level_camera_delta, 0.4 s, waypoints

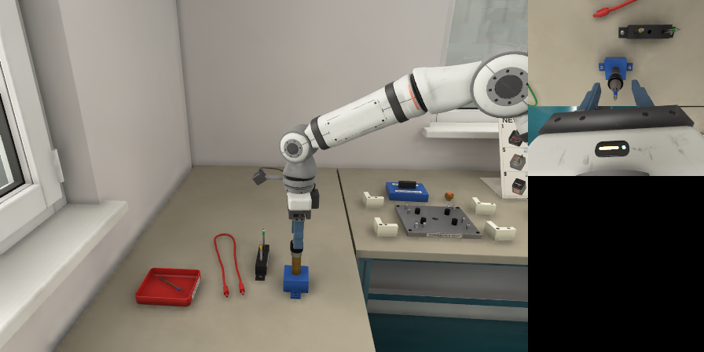R 70 464 756, -1 100 0, 1 0 100, 56. Camera 603, -1 38 92, 100 2 0

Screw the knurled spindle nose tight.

R508423495505486508504
